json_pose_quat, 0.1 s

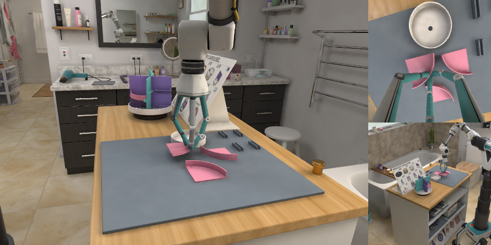R 184 -562 922, 0 -1 -100, -35 -94 0, 1, tips 0 -6 199, 6 5 200, -6 4 200. Base. Camera -497 -626 1219, 94 11 -32, 13 -99 3
{"arm": {"position": [0.184, -0.562, 0.922], "rotation": [0.002, 0.984, -0.177, 0.001], "gripper": 0.001, "thumb": [0.000, -0.006, 0.199], "index": [0.006, 0.005, 0.200], "middle": [-0.006, 0.004, 0.200]}, "base": [0.000, 0.000, 0.000]}

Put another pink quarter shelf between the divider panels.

{"arm": {"position": [0.184, -0.561, 0.925], "rotation": [0.001, 0.984, -0.177, 0.001], "gripper": 0.006, "thumb": [0.000, 0.011, 0.193], "index": [-0.004, -0.008, 0.194], "middle": [0.005, -0.008, 0.194]}}
